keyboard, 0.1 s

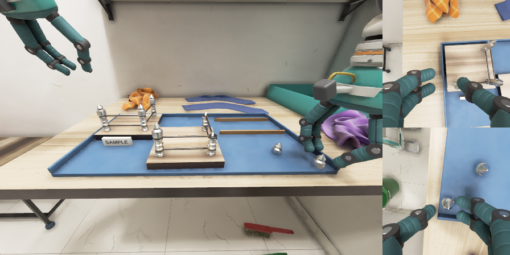R 258 153 195, 1 100 0, -19 0 98, 28, tips 0 -23 145, 12 22 147, -12 22 147. L -264 10 325, 5 89 45, 99 0 -10, 29, tips 0 24 145, 12 -23 147, -12 -23 147. Base. Head -1 28. Camera 202, 0 46 89, 100 0 0

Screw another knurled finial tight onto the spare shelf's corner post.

R> a1 f4 L> x1
